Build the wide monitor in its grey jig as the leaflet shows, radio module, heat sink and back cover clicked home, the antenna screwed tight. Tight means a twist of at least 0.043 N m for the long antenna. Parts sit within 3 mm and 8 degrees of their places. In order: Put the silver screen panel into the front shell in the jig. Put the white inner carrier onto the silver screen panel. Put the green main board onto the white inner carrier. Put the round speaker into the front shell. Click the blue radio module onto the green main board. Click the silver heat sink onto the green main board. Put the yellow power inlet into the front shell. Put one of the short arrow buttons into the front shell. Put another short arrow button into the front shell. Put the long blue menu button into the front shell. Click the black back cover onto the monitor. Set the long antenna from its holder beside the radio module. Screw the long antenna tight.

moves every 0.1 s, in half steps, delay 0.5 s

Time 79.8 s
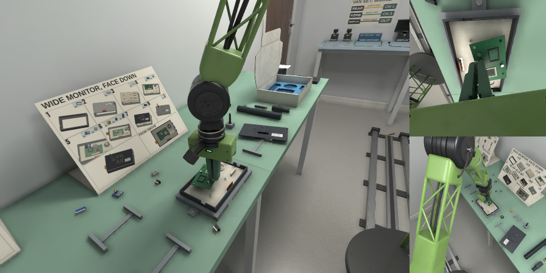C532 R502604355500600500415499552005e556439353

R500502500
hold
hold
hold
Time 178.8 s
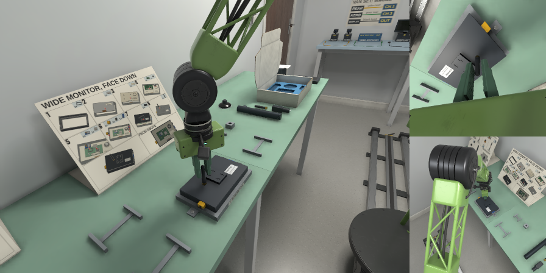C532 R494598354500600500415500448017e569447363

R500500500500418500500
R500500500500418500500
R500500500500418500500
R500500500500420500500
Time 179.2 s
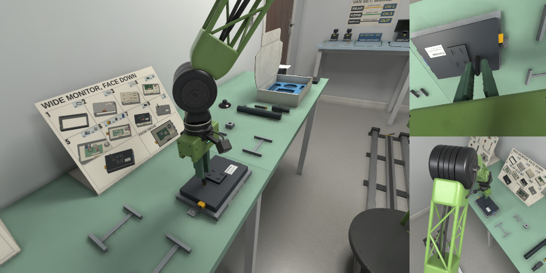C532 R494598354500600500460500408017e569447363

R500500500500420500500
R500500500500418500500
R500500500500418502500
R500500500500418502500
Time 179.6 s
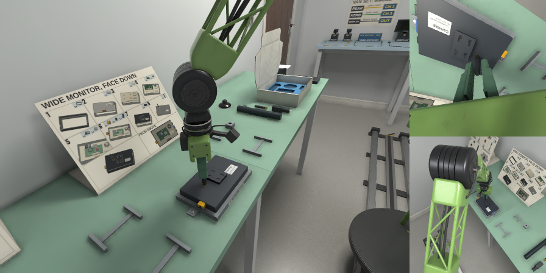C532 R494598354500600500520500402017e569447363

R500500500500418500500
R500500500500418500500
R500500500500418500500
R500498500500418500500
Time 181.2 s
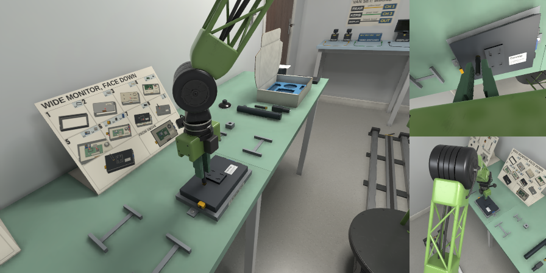C532 R494598354500600499553500585017e569447363

hold
hold
hold
R500500500500500500497
R500500500500518500497
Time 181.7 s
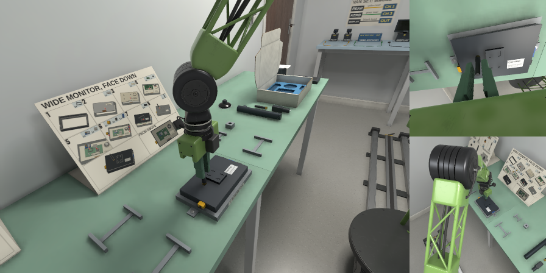C532 R494598354500600499550500586010e569447363

R500500500500550500500
R500500500500574500500
R500500500500582500500
R500500500500582500500
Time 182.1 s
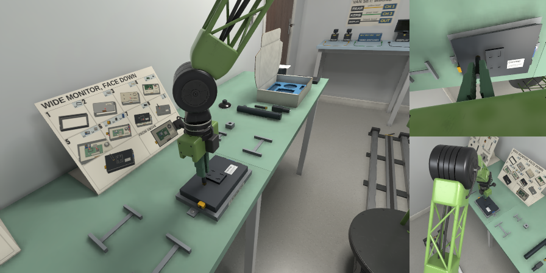C532 R494598354500600499550500586009e569447363

R500500500500582500500
R500500500500582500500
R500500500500582498500
R500498500500582498500
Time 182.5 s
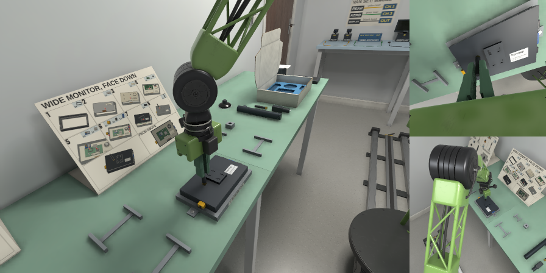C532 R494598354500600500584501554009e569447363

R500500500500582500500
R500500500500582500500
R500500500500582500500
R500500500500582500500
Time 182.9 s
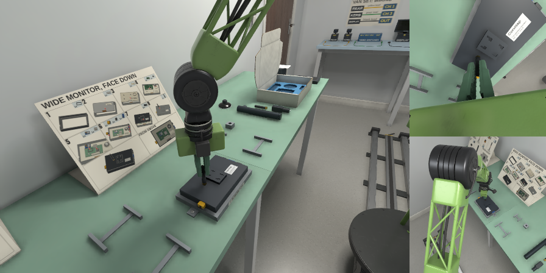C532 R494598354500600500600500504009e569447363

R500498500500582500500
R500500500500582500500
R500500500500582500500
R500500500500582500500
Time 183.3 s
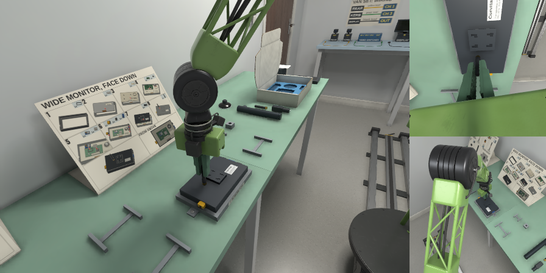C532 R493598354500600500584500446009e569447363

R500500500500582500500
R500500500500580500500
R500500500498580500500
R500500500498582500500
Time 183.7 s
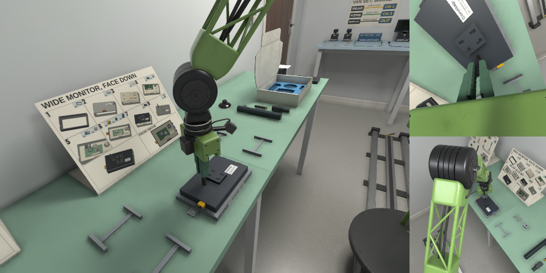C532 R494598354500600500531500405009e569447363

R500500500500582500500
R500500500500582500500
R500500500500582500500
R500500500500582500500
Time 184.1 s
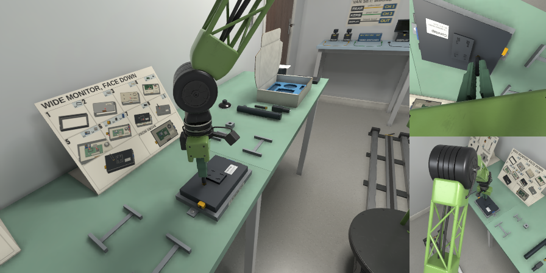C532 R494598354500600500472500404009e569447363

R500500498500582500500
R500500500500582500500
R500500500500582500500
R500500500500582500500
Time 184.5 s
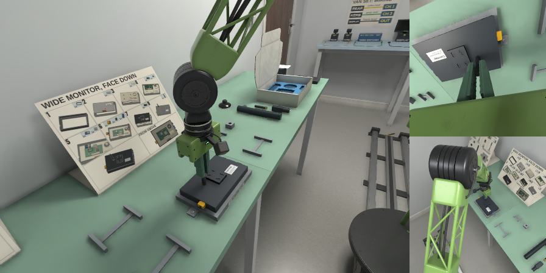C532 R494598354500600500427500431009e569447363

R500500500500582500500
R500500500500582500500
R500500500500582500500
R500500500500576500500
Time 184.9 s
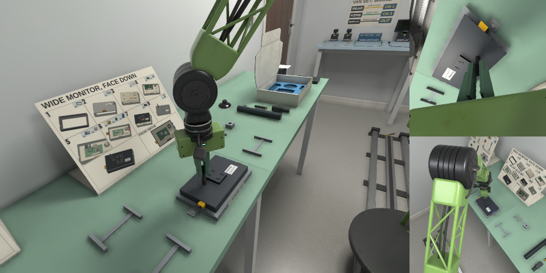C532 R494598354500600500400500493009e569448363

R500500500500548500500
R500500500500518500500
hold
hold
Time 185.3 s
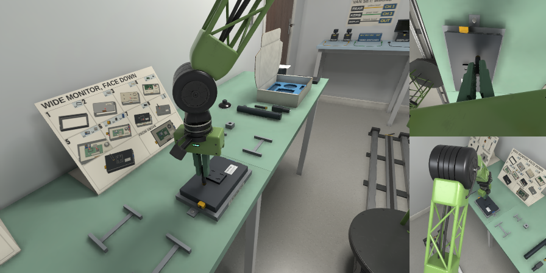C532 R494598354500600500410500545009e569448363

R500500500500500500508
hold
hold
hold
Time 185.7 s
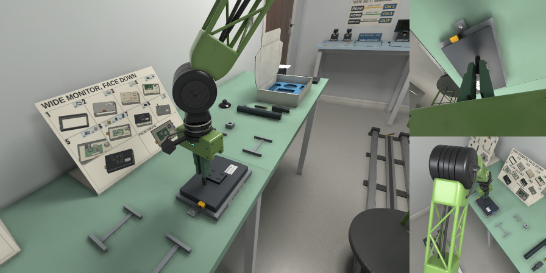C532 R494598354500600500427500569009e569448363

R500500500500494500500
R500500500500466500500
R500500500500436500500
R500500500500420500500
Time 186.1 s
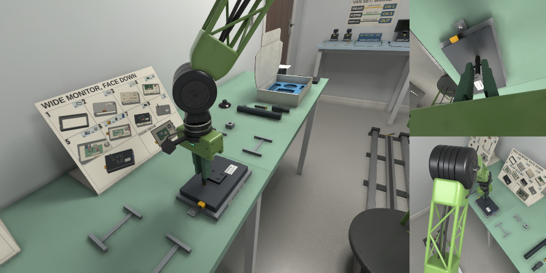C532 R494598354500600500427500569017e569448363

R500500500500418500500
R500500500500418500500
R500500500500418500500
R500500500500418500500
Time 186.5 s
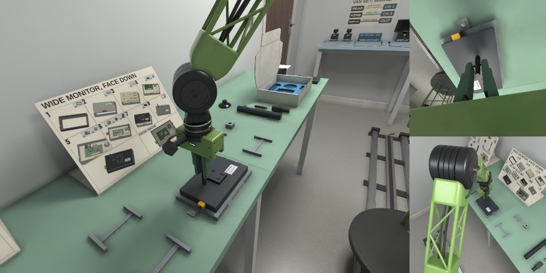C532 R494598354500600500413500549017e569448363

R500500500500418500500
R500498500500418500500
R500498500500418500500
R500500500500418500500
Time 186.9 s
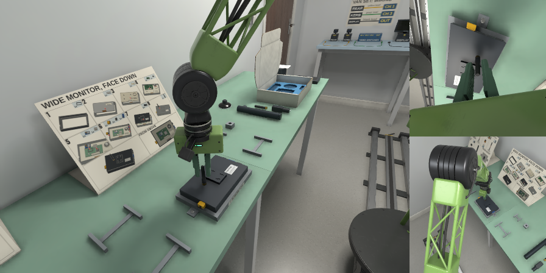C532 R494598354500600500401500483017e569448363

R500502500500418500500
R500500500500418500500
R500500500500418500500
R500500500500418500500
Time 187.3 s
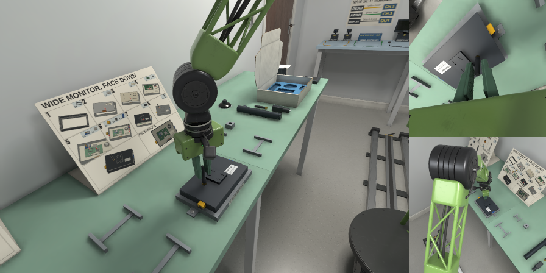C532 R494598354500600500424500435017e569447363

R500500500500418500500
R500500500500420500500
R500500500500420500500
R498500500500418500500
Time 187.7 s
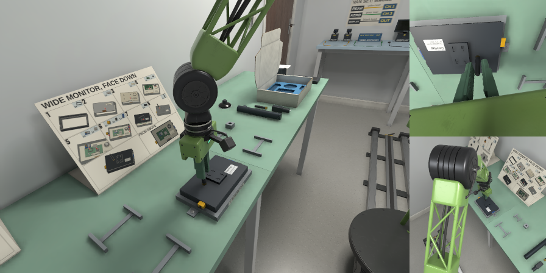C532 R494598354500600500475500403017e569447363

R500500500500418500500
R500500500500418500500
R500500500500418500500
R500500500500418500500
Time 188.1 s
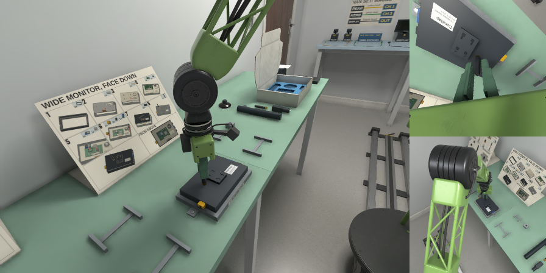C532 R494598354500600500534500406017e569447363

R500500500500418500500
R500500500500418500500
R500500502500418500500
R500500502500418500500
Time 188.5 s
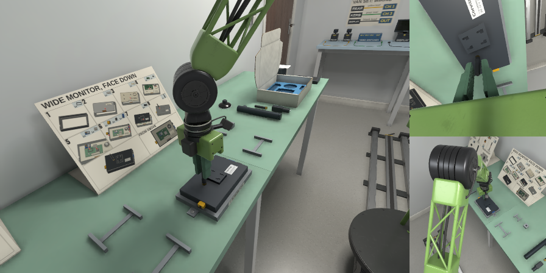C532 R494598354500600500586500449017e569448363

R500500500500418500500
R500500498500418502500
R500500500500418502500
R500500500500418500500
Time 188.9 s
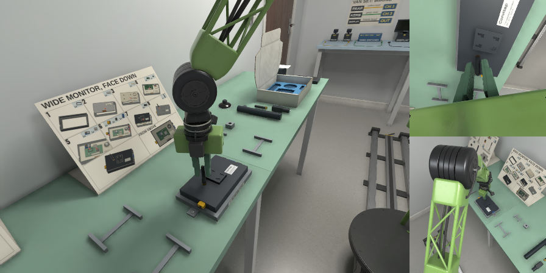C532 R494598354500600500600500499017e569448363

R500500500500418500500
R500500500500438500500
R500498500500470500500
R500500500500492500500
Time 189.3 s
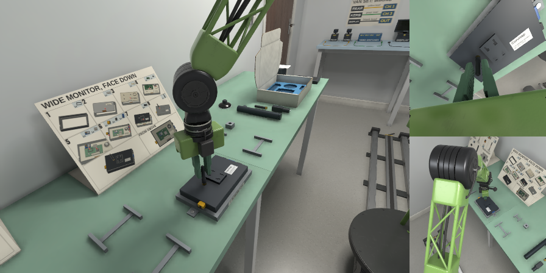C532 R494598354500600500582501557017e569447363

hold
R500500500500500500490
hold
hold
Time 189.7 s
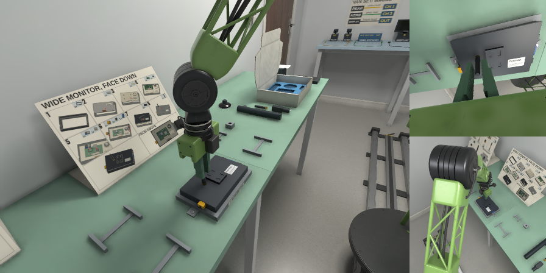C532 R494598354500600500551500586017e569447363

hold
hold
R500500500500500500497
R500500500500518500500
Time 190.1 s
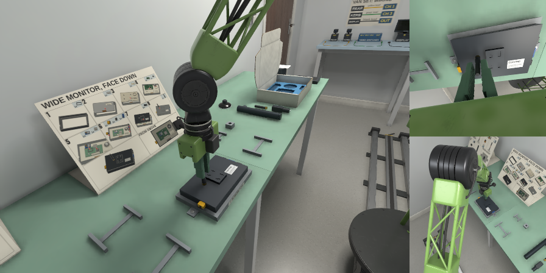C532 R494598354500600500550500587010e569447363

R500500500500550500500
R500500500500574500500
R500500500500582500500
R500500500500582500500
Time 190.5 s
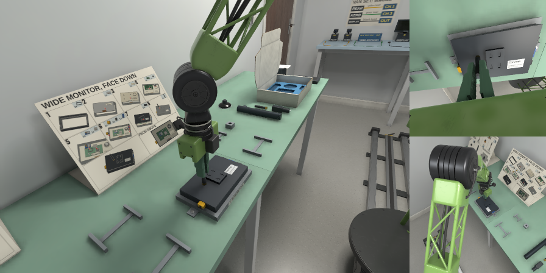C532 R494598354500600500551500586009e569448363

R500500500500582500500
R500500500500582500500
R500500500500582500500
R500500500500582498500
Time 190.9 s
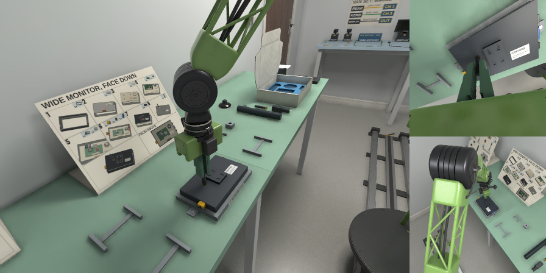C532 R494598354500600500588500548009e569447363

R500500500500582498500
R500500500500582500500
R500500500500582500500
R500500500500582500500
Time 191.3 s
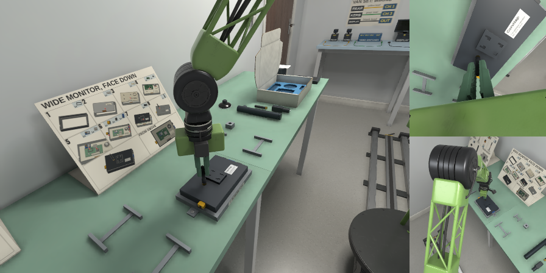C532 R494598354499600500600501497009e569447363

R500500500500582500500
R500500500500582500500
R500500500500582500500
R500500500500582500500
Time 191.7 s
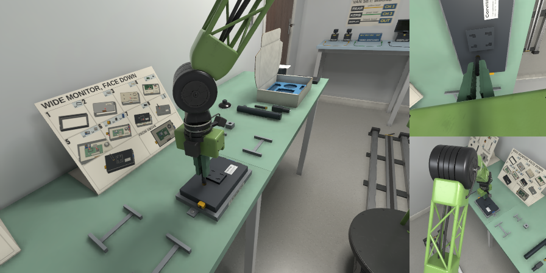C532 R494598354500600500580500440009e569448363

R500500500500582500500
R500500500500582500500
R500500500500582500500
R500500500498582500500
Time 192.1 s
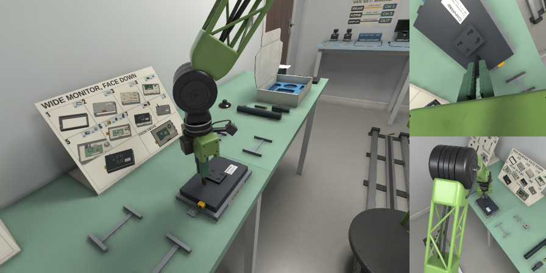C532 R494598354500600500532500405009e569448363

R500500500498582500500
R500500500500582500500
R500500500500582500500
R500500500500582500500
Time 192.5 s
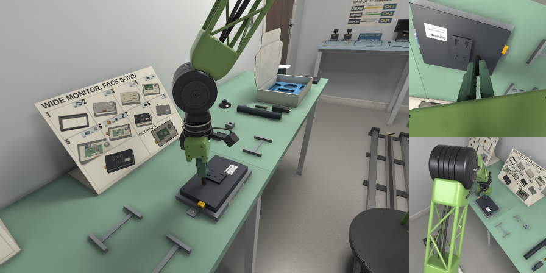C532 R494598354500600500464500407009e569448363

R500500500500582500500
R500500500500580500500
R500500500500582500500
R500500500500582500500
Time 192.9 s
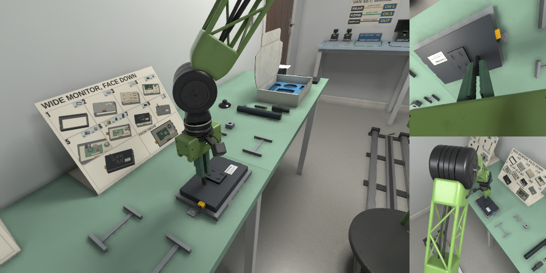C532 R494598354500600500422500438009e569448363

R500500500500582500500
R500500500500582500500
R500500500500582500500
R500500500500578500500
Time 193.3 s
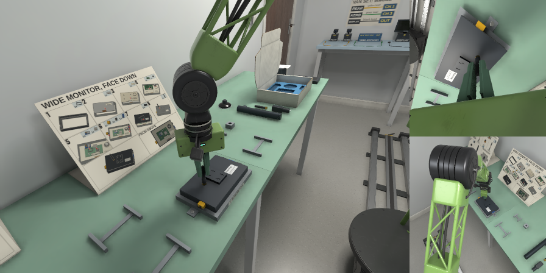C532 R494598354500600500400500501009e569448363

R500500500500550500500
hold
hold
hold
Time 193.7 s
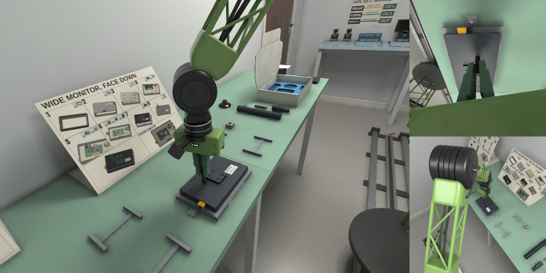C532 R494598354500600500418500557009e569448363

R500500500500500500511
hold
hold
hold
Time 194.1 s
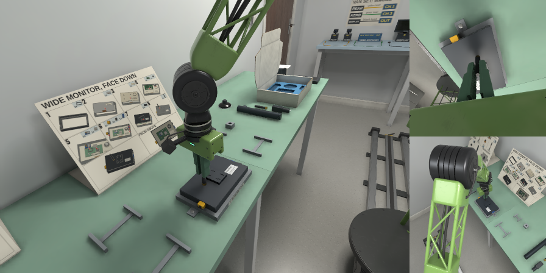C532 R494598354500600500427500568009e569448363

R500496500
R500486500
R500466500500500500540
R500444500
R500428500
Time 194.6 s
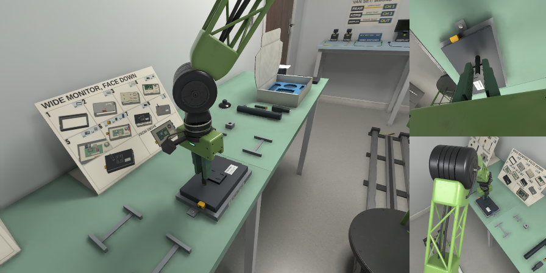C532 R494598354500600500427500568020e569448363

R500422500
R500434500
R500458500
R500480500
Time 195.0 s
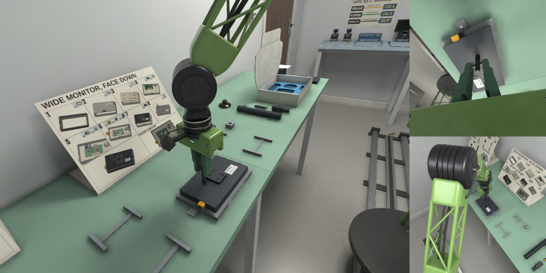C532 R494591354500600500427500568036e572444363

hold
hold
hold
hold
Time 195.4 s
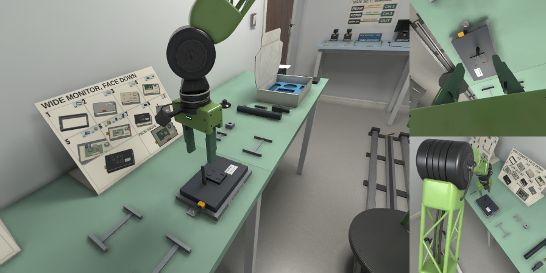C532 R494578354500600500427500568060e579437364

hold
hold
hold
hold
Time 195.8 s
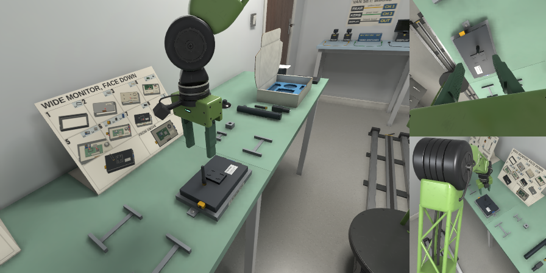C532 R494577354500600500427500568060e579436364

hold
hold
hold
hold
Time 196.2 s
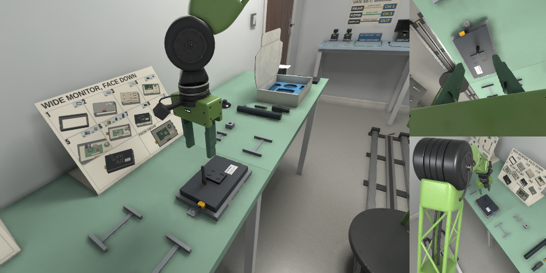C532 R494577354500600500427500568060e579436364

hold
hold
hold
hold
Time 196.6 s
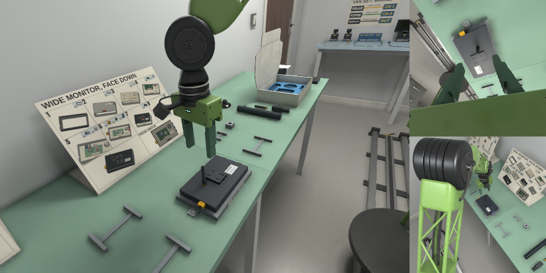C532 R494577354500600500427500568060e579436364

done
